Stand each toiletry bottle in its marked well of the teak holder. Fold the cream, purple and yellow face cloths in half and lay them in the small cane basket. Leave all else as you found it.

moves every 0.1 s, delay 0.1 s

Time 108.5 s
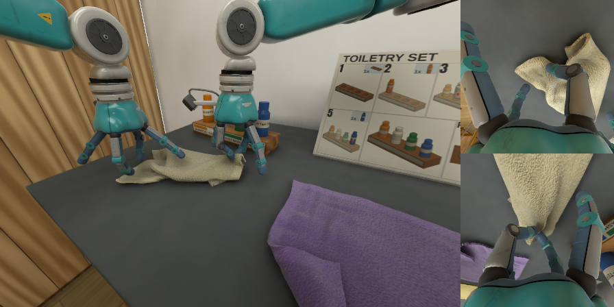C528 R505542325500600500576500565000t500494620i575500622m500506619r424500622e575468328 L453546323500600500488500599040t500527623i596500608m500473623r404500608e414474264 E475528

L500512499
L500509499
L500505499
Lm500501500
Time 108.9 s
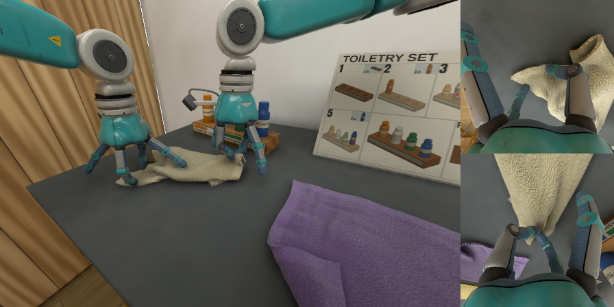C528 R505542326500600500576500565000t500494620i575500622m500506619r424500622e575468328 L453549323500600501487499599040t500526623i596500608m500473623r404500608e415476265 E475528

hold
Lt500498500i499500501m500505499r501500501
Lt500491497i496500503m500514495r503500503
Lt500481491i495500504m500529485r505500504
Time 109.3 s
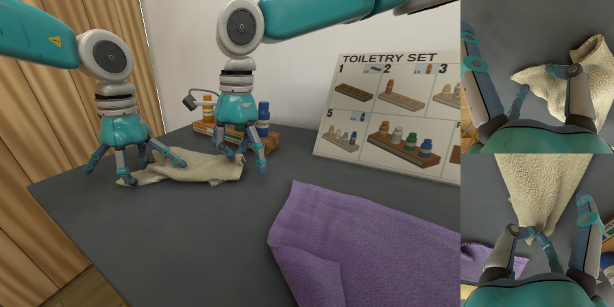C528 R505542326500600500576500565000t500494620i575500622m500506619r424500622e575468328 L453549323500600501487499599037t500525622i595500609m500474622r404500609e414476265 E475528

Lt500471483i495500504m500540473r505500504
Lt500473483i495500504m500533475r505500504
R500498499 Lt500481488i495500504m500522484r505500504
Lt500482489i494500504r505500504
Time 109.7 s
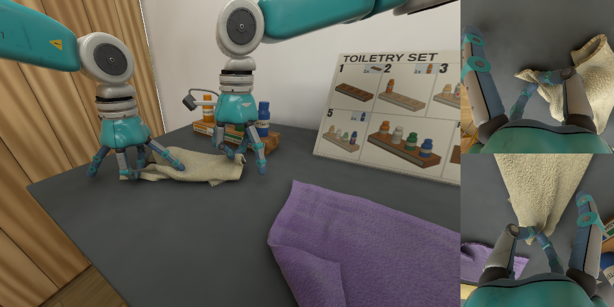C528 R505542326500600500576500565000t500494620i575500622m500506619r424500622e575468328 L453550323500600500487500599004t500511617i589500614m500493614r410500613e415477265 E475528

Lt500481487i494500504m500524482r506500504
Lt500478485i494500504m500526480r506500504
Lt500476484i494500503m500528479r506500504
Lt500475483i494500503m500528478r506500503
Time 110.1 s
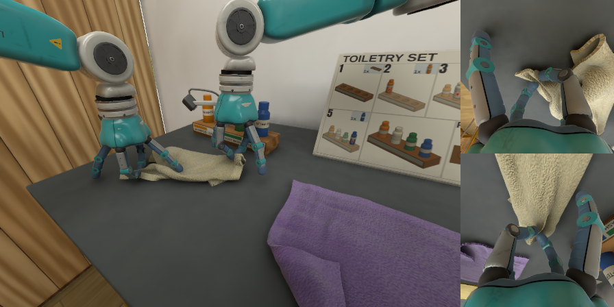C528 R505542326500600500576500565000t500494620i575500622m500506619r424500622e575468328 L453550323501600500487500599003t500511620i583500618m500494616r414500617e415477265 E475528

Lt500474481i494500503m500529475r506500503
L500502499t500473480i495500503m500530473r505500503
Lt500473479i496500502m500531472r506500503
Lr506500503
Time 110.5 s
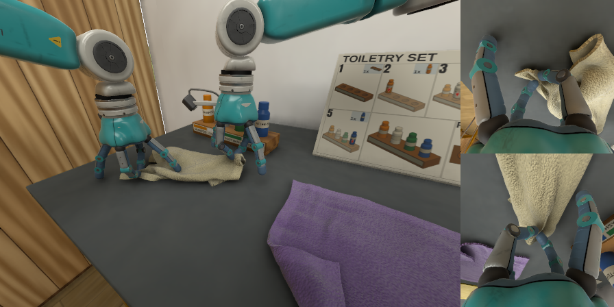C528 R505542326500600500576500565000t500494620i575500622m500506619r424500622e575468328 L453549324501600501487500599002t500509621i576500622m500494618r418500619e415476265 E475528

Lr504500502
R500496500500499500500 L499498499t500474478m500532470r505500502
R499492501500496500500 L498489499
R498487502500495500500 L497480501m500532469
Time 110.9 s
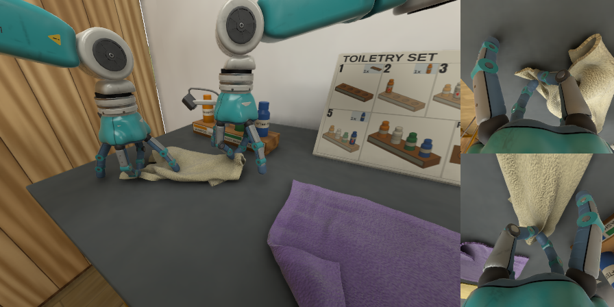C528 R505541326500600500574500567000t500494620i575500622m500506619r424500622e575468327 L453547323500600500488500599002t500509621i575500622m500494619r423500621e414475264 E475528

R497483502500495500500 L497473503
R496480504500493500500 L496470504501500500500
R496479505500489500500 L495467506503501501500
R495476507500486501500 L494463508504502501500
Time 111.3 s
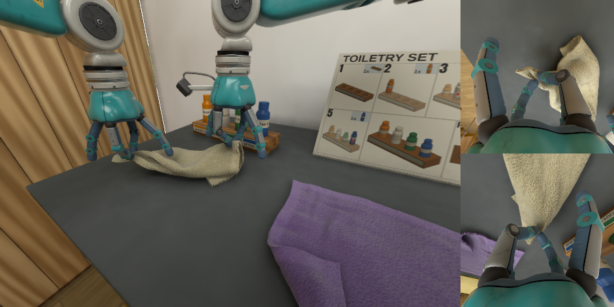C528 R503533328500600500566500575000t500494620i575500622m500506619r424500622e574464327 L451535325500600502488498599002t500509621i575500622m500494619r424500621e413469264 E475528

R493470509500485501500 L492456510504502500500
R492468510501485500500 L491454511504501500500
R491467512501485500500 L490454513505501500500
R491467514500485500500 L490457516506502500500
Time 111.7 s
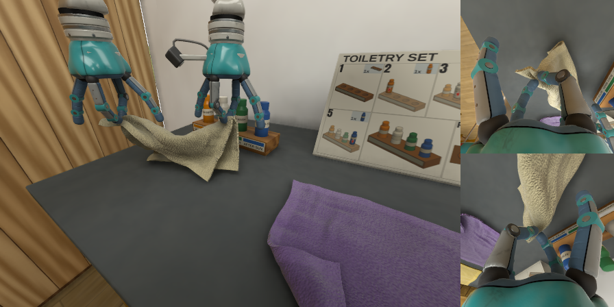C528 R499520333500600500547500588000t500494620i575500622m500506619r424500622e572459327 L447517331500600509490491599002t500510621i575500622m500494619r424500621e412459263 E475528

R491467516500485501500e490486498 L490459519506502500500
R491468518500485501500 L489462520507502501500
R490468520500485500500 L490463522508502501500t500473478
R490471518500485500500 L490467521507502501500
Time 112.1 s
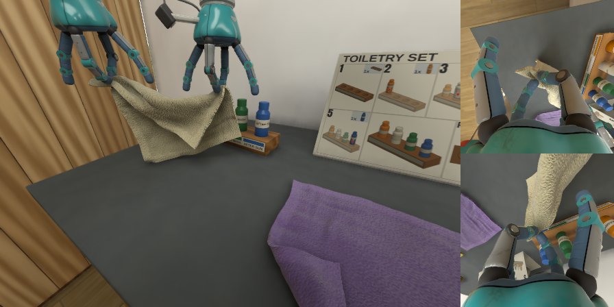C528 R495507341500600500526500596000t500494620i575500622m500506619r424500622e566454326 L442500340500598519494481598002t500510621i575500622m500494619r424500621e415452263 E475528

R492477515500486500500 L491473518507502501500
R496489507501490501500 L495489507504501500500
R501504496 L501510492499499500500
R505515488500499500500 L504523481496498500500
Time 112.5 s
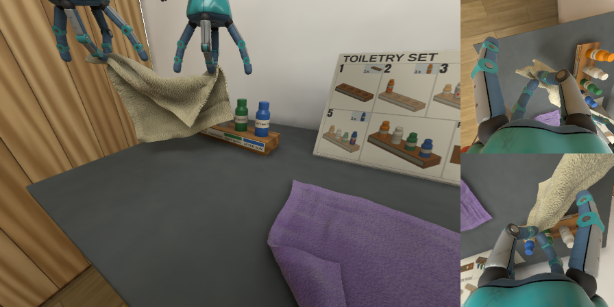C528 R493502344499600500512500599000t500494620i575500622m500506619r424500622e564453326 L440496343499597523495477597002t500510621i575500622m500495618r424500621e416451263 E475528

R506519484 L506525477496498499500
R507520482 L507526474495498499500
R507520480 L507525472495497500500
R507520480e508505501 L508525471495497500500
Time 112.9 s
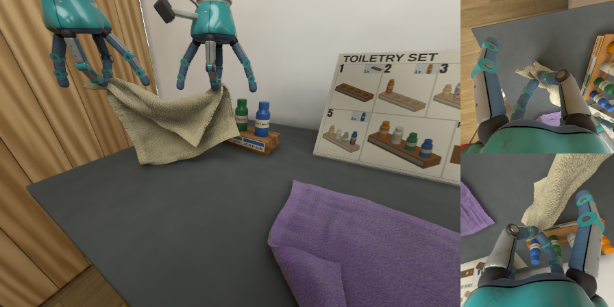C528 R496511337500600500512500599000t500494620i575500622m500506619r424500622e568457327 L443508333499599516491484598002t500510621i575500622m500495619r424500621e408454260 E475528

R507520479501500500500 L508524470496498499500
R507520478 L508524470496498499500
R507521478 L508524471495497500500
R506521480 L508524472495497500500
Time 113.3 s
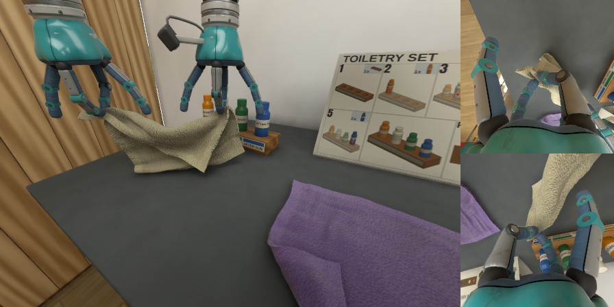C528 R499521328499600500512500599000t500494620i575500622m500506619r424500622e572459327 L446519320499600510487490599002t500509621i575500622m500494619r424500621e403458258 E475528

R506521481500500499500 L507524473496498499500
R505519481 L506524475497499499500
R505519481 L506524476498499500500
R506520482 L507524477498499500500
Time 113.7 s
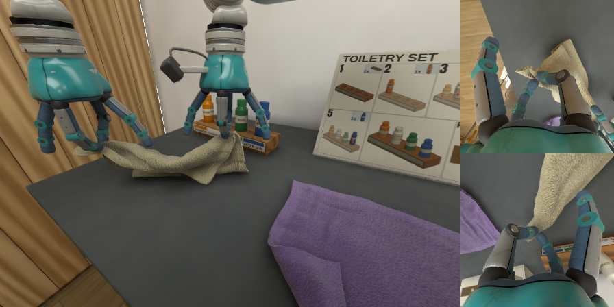C528 R501530320500600500512500599000t500494620i575500622m500506619r424500622e572464327 L449530309500600505485495599002t500509621i575500622m500494619r424500621e399462256 E475528

R506521482 L506525477497499500500
R505520483 L506525477497499500500
R505520483 L506525477498499500500
R505518484 L506522480498499500500
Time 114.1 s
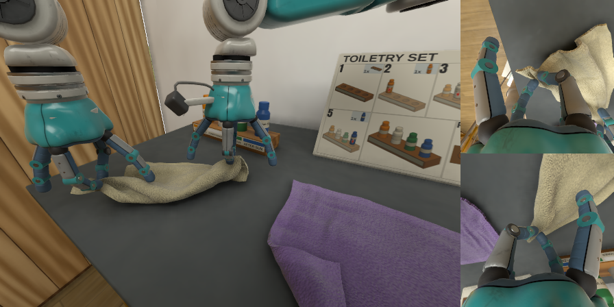C528 R503540312500600500511500599000t500494620i575500622m500506619r424500622e573469328 L452542299500600501483499599002t500509621i575500622m500494619r424500621e397468255 E475528

R504514487 L504517484
R502508492 L503511489499499500500
R501503496 L501504495
hold
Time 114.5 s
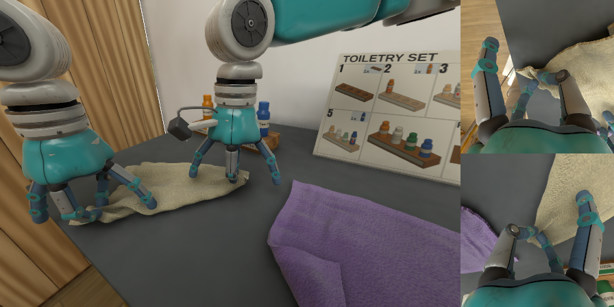C528 R504544309500600500511500599000t500494620i575500622m500506619r424500622e572472328 L453548295500600500482500598002t500509621i575500622m500494619r424500621e397471255 E475528

hold
L501499498
L502500494
L503500489
L503500486e497497498
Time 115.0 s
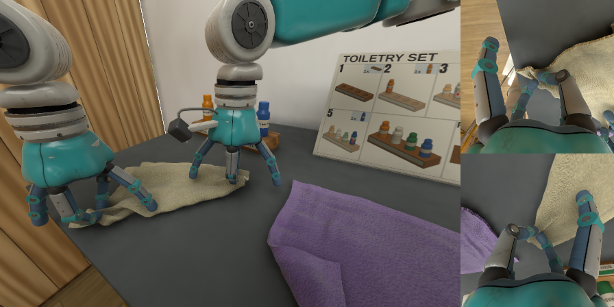C528 R504544309500600500511500599000t500494620i575500622m500506619r424500622e572472328 L453548293500600500482500598002t500509621i575500622m500494619r424500621e396471255 E475528

Re498497500 L504501485e499497499
L505501487
L504501488
L502501492
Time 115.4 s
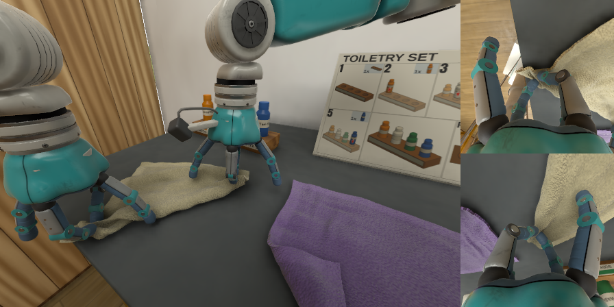C528 R504544309500600500511500599000t500494620i575500622m500506619r424500622e572471328 L455549288500600500482500598002t500509621i575500622m500494619r424500621e396470254 E475528

hold
L500500497
hold
hold
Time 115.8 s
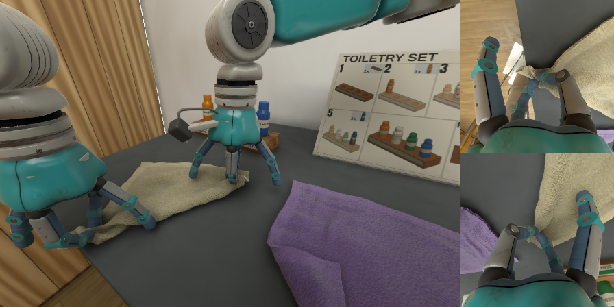C528 R504544309500600500511500599000t500494620i575500622m500506619r424500622e572471328 L455549287500600500482500598002t500509621i575500622m500494619r424500621e395470254 E475528

hold
Lt500476480i502500499m500529472r499500500
Lt500490491i509500495m500514488r492500496
L500500499t500510500i515500492m500489501r485500491
Lt500518502i514500492m500478504r485500491
Lt500520503i511500492m500475505r489500493
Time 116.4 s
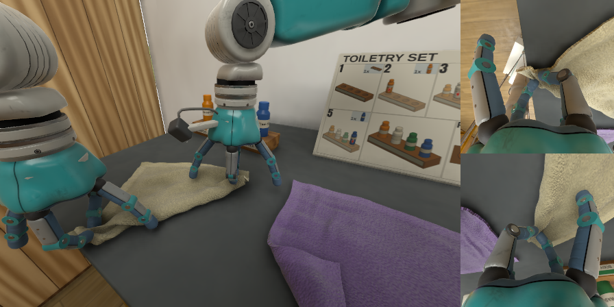C528 R504544309500600500511500599000t500494620i575500622m500506619r424500622e572471328 L455549286500600500482500598009t500514620i586500617m500491618r415500617e395470254 E475528

Li506500495r492500494
Lt500506501i507500494m500492502r495500496
Lt500503501m500499501
Lm500501500
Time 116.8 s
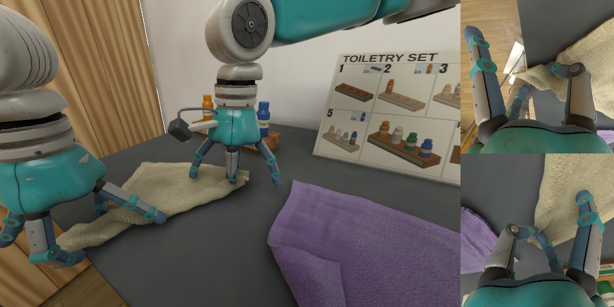C528 R504544309500600500511500599000t500494620i575500622m500506619r424500622e572471328 L455549286500600500482500598046t500529623i593500612m500470623r405500610e395470254 E475528

Lt500501501i502500498
L500497500
L500495500
L501494499
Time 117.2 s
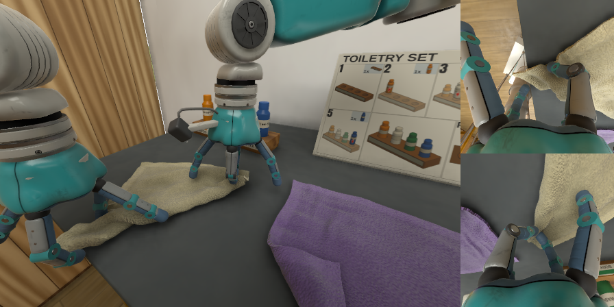C528 R504544309500600500511500599000t500494620i575500622m500506619r424500622e572471328 L455548287500600500482500598045t500530624i596500609m500472623r404500609e395470254 E475528

L501493499t500499499
L500489500t500498499
L500483501
L501480505
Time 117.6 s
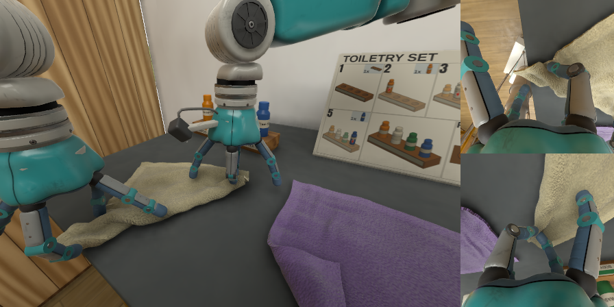C528 R504544309500600500511500599000t500494620i575500622m500506619r424500622e572471328 L455545287500600500482500598044t500529623i596500608m500472623r404500609e395467254 E475528

L503480512
L504483522
L505490532500499500500
L505495534
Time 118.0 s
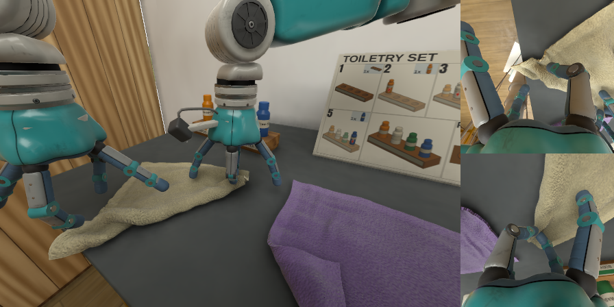C528 R504544309500600500511500599000t500494620i575500622m500506619r424500622e572471328 L456538292500600500482500598043t500528623i596500608m500472623r404500609e397465255 E475528

L504497527
L502497517
L501498508
L501499502501499500500
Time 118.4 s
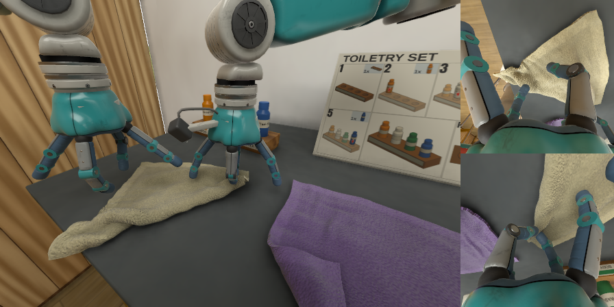C528 R504544309500600500511500599000t500494620i575500622m500506619r424500622e572471328 L457537305500600500481500598043t500528623i596500608m500472623r404500609e404466259 E475528

hold
L500499499500500500500
hold
hold
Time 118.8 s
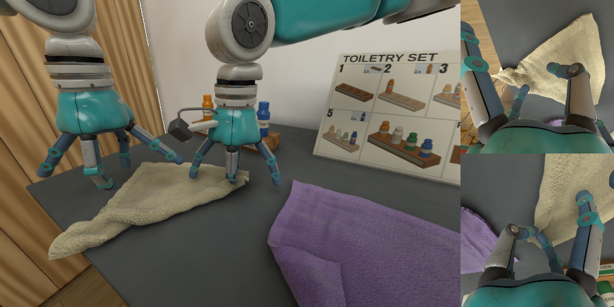C528 R504544309500600500511500599000t500494620i575500622m500506619r424500622e572471328 L458537305500600500481500598043t500528623i596500608m500472623r404500609e404466259 E475528

L500507496500503500500
L500515494500506500500
R500499499 L500518495500505500500
L501518497500503500500
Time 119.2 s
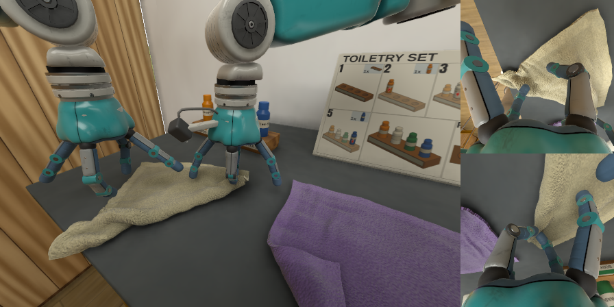C528 R504544309500600500511500599000t500494620i575500622m500506619r424500622e572471328 L457540304500600500485500599043t500528623i596500608m500472623r404500609e403468259 E475528

L501517498
L500514498
L500511499
L500508499
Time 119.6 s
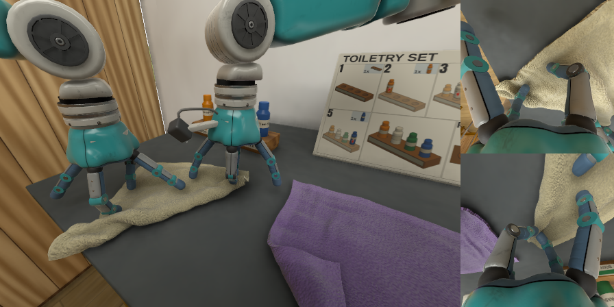C528 R504544309500600500511500599000t500494620i575500622m500506619r424500622e572471328 L458549303500600500488500599043t500528623i596500608m500472623r404500609e404473260 E475528

L500505499
Lm500502500
Lt500494498i498500502m500510497r501500501
Lt500488496i495500504m500520493r504500503
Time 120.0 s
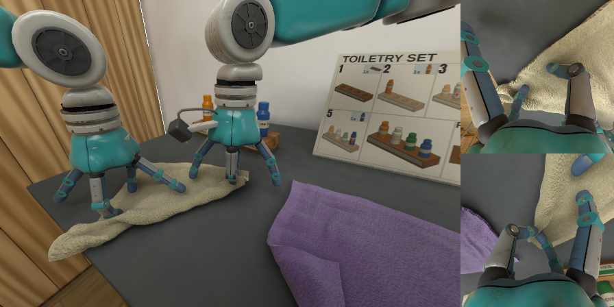C528 R504544309500600500511500599000t500494620i575500622m500506619r424500622e572471328 L457549303500600500487500599043t500528622i596500608m500471623r404500609e404473260 E475528

Lt500480491m500530486r506500505
Lt500472484i495500504m500537475
Lt500474484i495500504m500529478r505500504
Lt500483490i495500504m500519487r505500504
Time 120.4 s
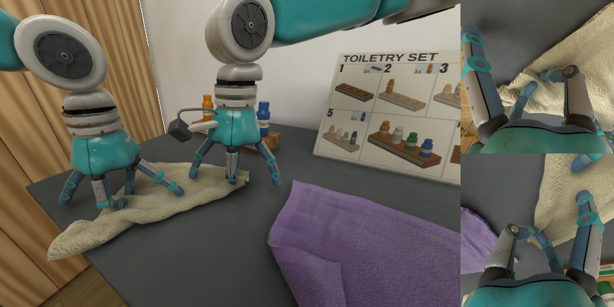C528 R504544309500600500511500599000t500494620i575500622m500506619r424500622e572471328 L457551303500600500487500599001t500510615i591500613m500496612r408500612e404474260 E475528

Lt500484491i494500504r505500504
Lt500482489i494500504m500521485r505500504
Lt500478486i494500504m500524482r505500503
Lt500476485i494500503m500525481r504500503
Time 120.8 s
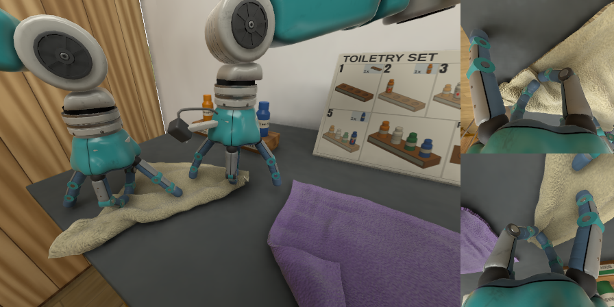C528 R504544309500600500511500599000t500494620i575500622m500506619r424500622e572471328 L457550303500600500487500599000t500510618i585500617m500497614r411500615e404474260 E475528

L500500498t500475483m500526478
R500497499500497500500 L500499498500499500500t500474481m500528476r504500503
R500496499500495500500 L500496498500498500500t500473480i496500502m500529474r503500502
R501495499500493500500 L500493498t500473479i496500502m500530473r502500501
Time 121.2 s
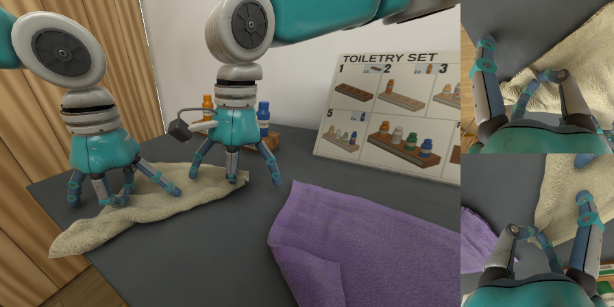C528 R504544309500600500509500600000t500494620i575500622m500506619r424500622e572471328 L457549303501600501486500599000t500509621i579500620m500496617r414500617e404473259 E475528

R501495500500492500500 L500492499499498501500t500472478m500531471
R500496500501492500500 L500490500500497501500t500472476m500532469
R500496499501493500500 L501490500500497500500
R500495499500493500500 L500490499500498500500
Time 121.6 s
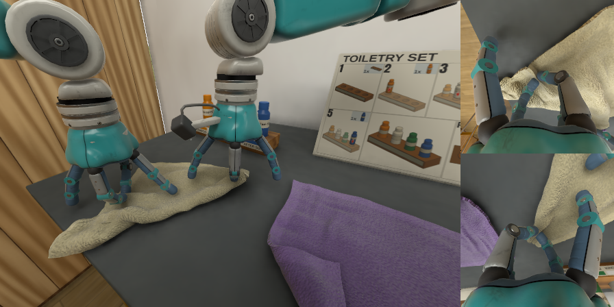C528 R504543309500600500497500600000t500494620i575500622m500506619r424500622e572470328 L457546303500600500483500599000t500509622i576500622m500495619r419500620e404471259 E475528

R501495499500492500500 L500490499500498500500
R501494500500492500500 L500490500500497500500
R500494499500492500500 L500489500500497500500
R500493500500492500500 L500488500500498500500
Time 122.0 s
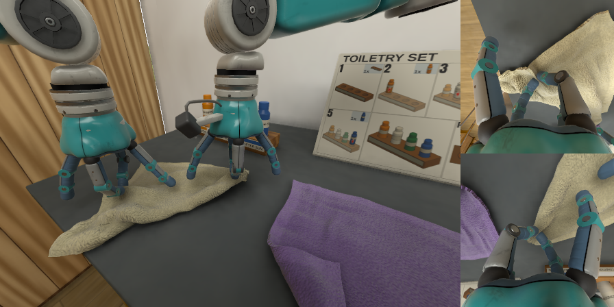C528 R504541309500600500486500599000t500494620i575500622m500506619r424500622e572469328 L457543303500600500479500598000t500508622i576500622m500495619r420500620e403469259 E475528

R500491500500493500500 L500486500500498500500
R500485501500495501500 L499482501500498500500
R500477503500496501500 L498476501500498500500
R499467505500496500500 L497466502500498500500
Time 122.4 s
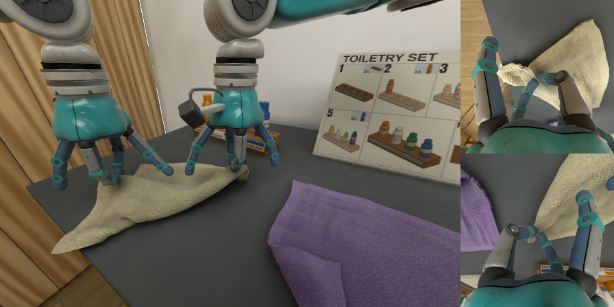C528 R504536310500600500477500597000t500494620i575500622m500506619r424500622e574465327 L457536304500600500476500597000t500508622i576500622m500495619r420500620e402465258 E475528

R498460507500497500500e502476497 L497459504500497500500
R497456509500498500500 L496457506500497500500
R496458512500497500500 L494459508501497500500
R493464517501495501500 L492464509502495501500e501479496
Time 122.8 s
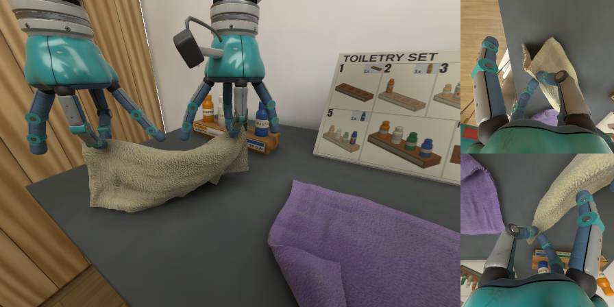C528 R503521313500600500473500596000t500494620i575500622m500506619r424500622e574457326 L455521306500600500473500596000t500508622i576500622m500495619r420500620e402458257 E475528

R490472523503493501500 L491471510503493502500e502480496
R488479528506490502500 L491478511505490502500e500486496
R486485531507487503500 L490484511506488502500
R484488533507487503500t500523480 L490487512507487503500
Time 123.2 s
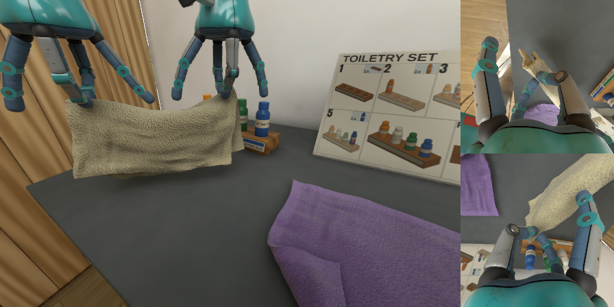C528 R498509325497600506461494592000t500494619i575500622m500506619r424500622e572452326 L451508311498600506461494592000t500509622i576500622m500495619r420500620e402449255 E475528

R483490535508487503500 L490489514507487503500
R482490535508487503500 L490491514507487503500
R483491531507488502500 L490492513507488503500
R487493523505491502500 L493493510505491502500
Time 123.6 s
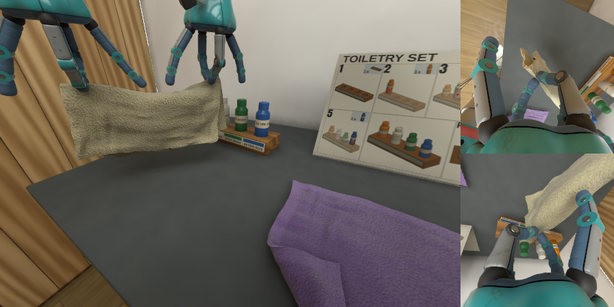C528 R491505338492599514446484583000t500494619i575500622m500506619r424500622e568453326 L447505317492599514446484583000t500509622i576500622m500495619r420500620e403447255 E475528

R491494516504494502500 L496495507504494501500
R496496508 L499497503502497501500
R499498502501499500500
hold
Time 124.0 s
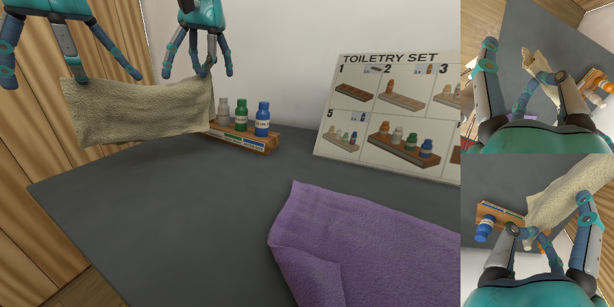C528 R486503346489598518439479576000t500494619i575500622m500506619r424500622e565453326 L445503320489598518439479576000t500509622i576500622m500495619r420500620e404446255 E475528

hold
hold
hold
hold
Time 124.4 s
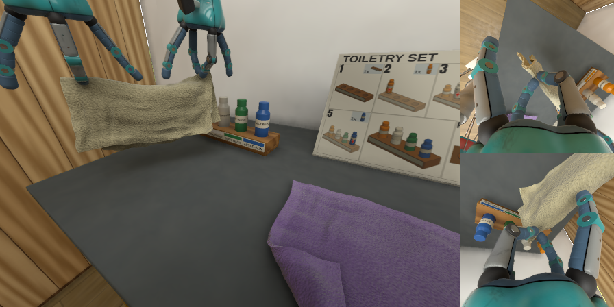C528 R486503347489598518438479576000t500494619i575500622m500506619r424500622e565453326 L445503320488598518439478576000t500509622i576500622m500495619r419500620e404446255 E475528

hold
hold
hold
hold
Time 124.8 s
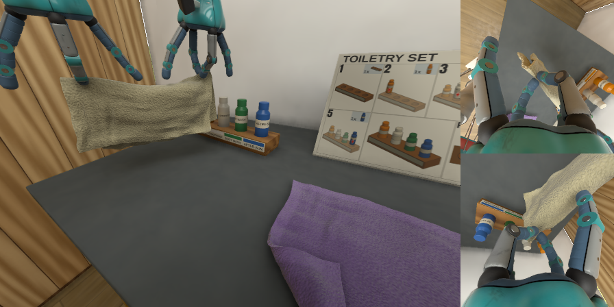C528 R486503346489598518439479576000t500494619i575500622m500506619r424500622e565453326 L445503320489598518439479576000t500509622i576500622m500495619r419500620e404446255 E475528

R500498499
hold
hold
B496500498
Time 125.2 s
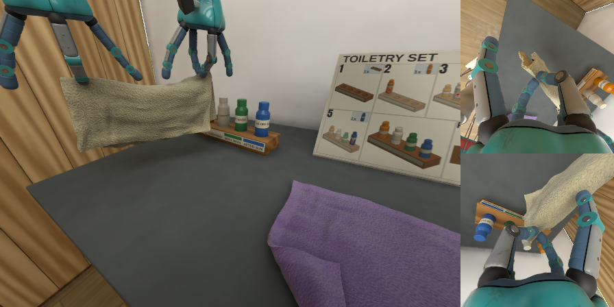C528 R486503347489598518439479576000t500494619i575500622m500506619r424500622e565453326 L445503320489598518439479576000t500509622i576500622m500495619r419500620e404446255 E475528

B487500492
B477500486
B468500481
B460500474
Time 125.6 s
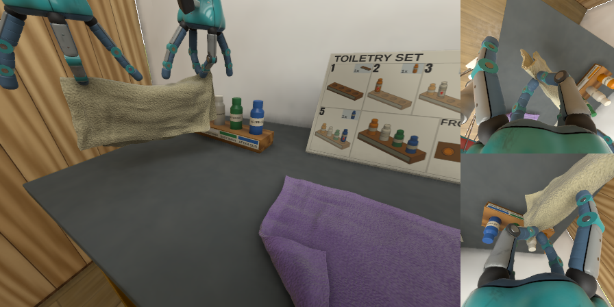C528 R486503346489598518439479576000t500494619i575500622m500506619r424500622e565453325 L445503320489598518439479576000t500509622i576500622m500495619r419500620e404446255 E475528

R501499499 B453500467
B446499462
R502498498 L501498499 B440499457
B435498451
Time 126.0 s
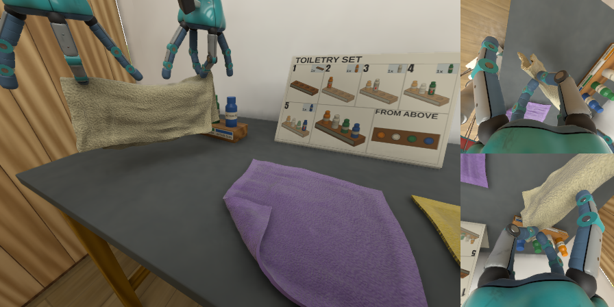C528 R487503346489598518439479576000t500494619i575500622m500506619r424500622e568453321 L445503320489598518439479576000t500509622i576500622m500495619r419500620e406446253 E475528

B433498446
B432499438
R501498500 L501499499 B432499434
B434499434
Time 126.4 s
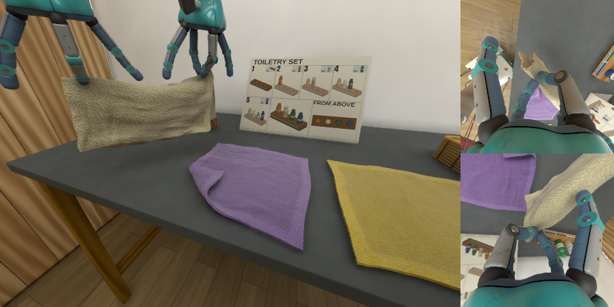C528 R487503347489598518438479576000t500494619i575500622m500506619r424500622e568453322 L445503320488598518439478576000t500509622i576500622m500495619r419500620e406446254 E475528

L500499500 B436499433
B440498435
B446498439
B453497443
